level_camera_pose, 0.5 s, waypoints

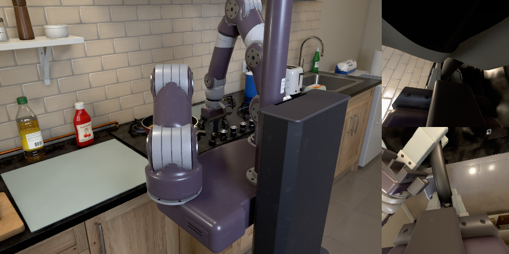R 79 477 1078, -2 100 3, 75 0 66, 32. L 7 501 1174, 26 14 96, 17 97 -19, 22. Base. Camera 1523, -1 38 93, 100 2 0
R520619519498600503575500566032 L502625543526514596517597481022 B500500500

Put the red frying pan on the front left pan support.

R520620520498600503575500566021 L502625543526513596516597482000 B503530500
